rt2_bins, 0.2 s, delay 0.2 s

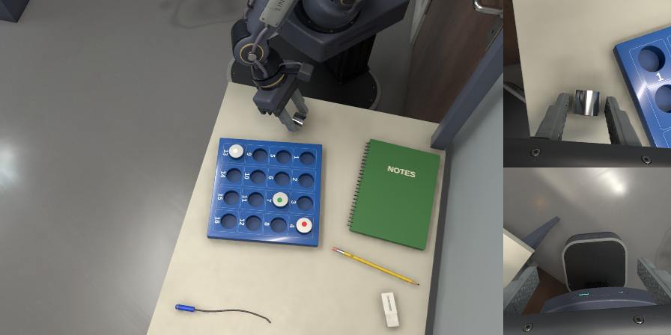R 445 26 1083, 0 0 -100, 0 -100 0, 110. L 298 376 827, -24 41 -88, 87 50 -1, 40. Camera 615 793 1758, -17 -36 -92, -86 51 -4

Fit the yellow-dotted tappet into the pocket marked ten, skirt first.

0 128 128 128 128 128 128 0 127 130 127 103 113 129 163
